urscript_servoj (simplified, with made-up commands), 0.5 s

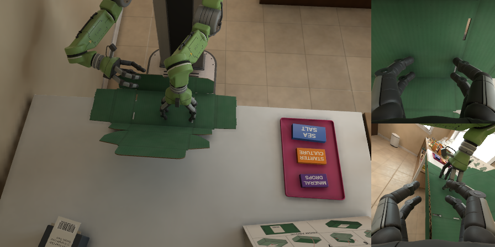R joints 23 -20 54 53 120 -123 4, 475 -104 927, 22 95 -20, 83 -8 55, 52, tips 19 -34 146, 18 34 147, -18 34 147, -18 -34 147. L joints -15 26 10 79 45 -131 -27, 598 63 881, 18 -1 -98, 0 100 -1, 79, tips 18 47 147, 18 -47 147, -18 -48 147, -18 48 147. Torso joints 721. Base. Camera 1130 147 1932, -43 -5 -90, -9 100 -1
right: servoj([0.4039, -0.3471, 0.9380, 0.9317, 2.1009, -2.1495, 0.0665])
right: rq_move(149)
right: set_thumb([0.019, -0.034, 0.146])
right: set_index([0.018, 0.034, 0.147])
right: set_middle([-0.018, 0.034, 0.147])
right: set_ring([-0.018, -0.034, 0.147])
left: servoj([-0.2701, 0.4471, 0.1662, 1.3712, 0.7916, -2.2808, -0.4798])
left: rq_move(96)
left: set_thumb([0.018, 0.047, 0.147])
left: set_index([0.018, -0.047, 0.147])
left: set_middle([-0.018, -0.048, 0.147])
left: set_ring([-0.018, 0.048, 0.147])
set_torso([0.721])
set_base([0.000, 0.000, 0.0000])

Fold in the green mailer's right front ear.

right: servoj([0.4809, -0.3086, 0.9124, 0.9893, 2.0640, -2.3099, -0.1980])
right: rq_move(178)
right: set_thumb([0.019, -0.026, 0.147])
right: set_index([0.018, 0.026, 0.147])
right: set_middle([-0.018, 0.026, 0.147])
right: set_ring([-0.018, -0.026, 0.147])
left: servoj([-0.2747, 0.4416, 0.1462, 1.3676, 0.7555, -2.2408, -0.5075])
left: rq_move(80)
left: set_thumb([0.018, 0.049, 0.147])
left: set_index([0.018, -0.053, 0.147])
left: set_ring([-0.018, 0.047, 0.147])
set_base([0.000, 0.000, 0.0001])
